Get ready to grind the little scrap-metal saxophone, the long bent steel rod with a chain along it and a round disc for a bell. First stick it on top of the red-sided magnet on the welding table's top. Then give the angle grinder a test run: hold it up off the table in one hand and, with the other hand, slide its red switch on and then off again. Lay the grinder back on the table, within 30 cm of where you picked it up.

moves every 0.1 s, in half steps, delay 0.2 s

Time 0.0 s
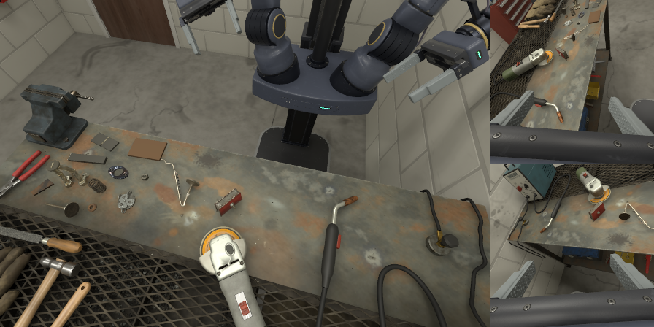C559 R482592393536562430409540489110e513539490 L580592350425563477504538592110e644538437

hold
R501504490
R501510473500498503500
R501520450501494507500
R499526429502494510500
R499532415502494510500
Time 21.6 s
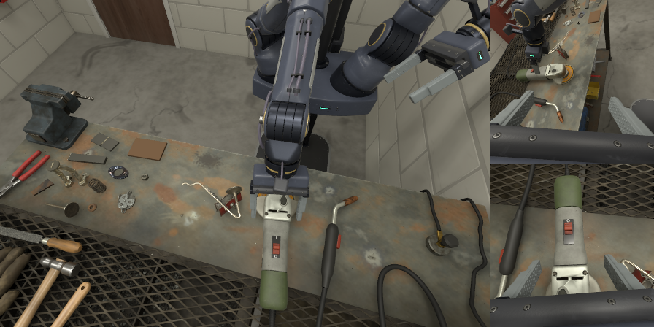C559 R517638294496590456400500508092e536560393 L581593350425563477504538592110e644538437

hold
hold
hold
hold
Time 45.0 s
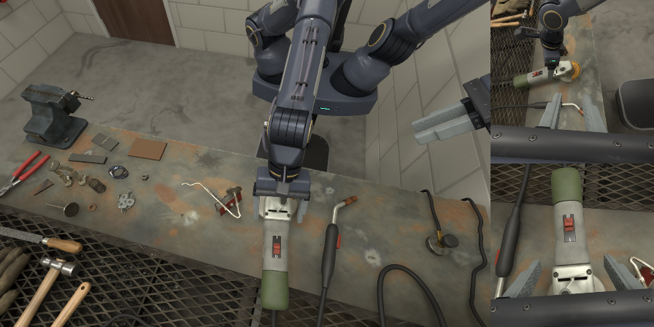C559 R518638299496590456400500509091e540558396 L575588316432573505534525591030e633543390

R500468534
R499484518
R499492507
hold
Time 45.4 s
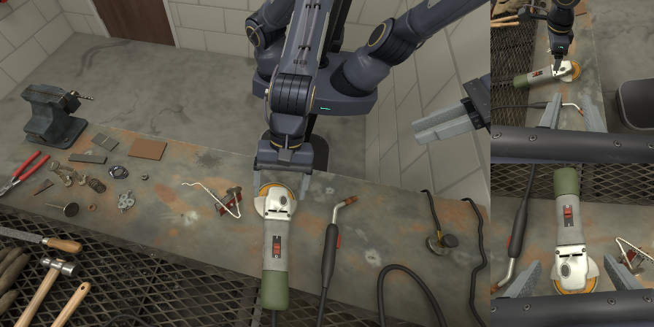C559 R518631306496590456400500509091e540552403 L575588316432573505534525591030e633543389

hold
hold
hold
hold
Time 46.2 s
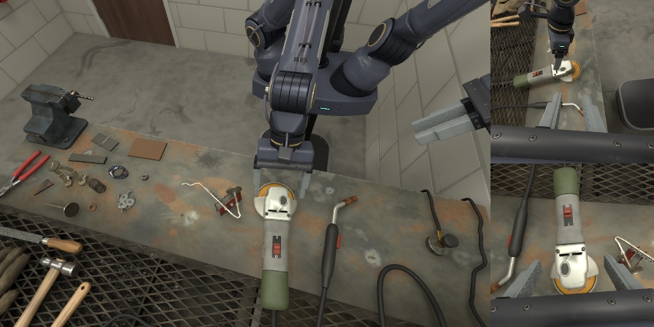C559 R518630306496590456400500509091e540552403 L575588316432573505534525591030e633543389

done
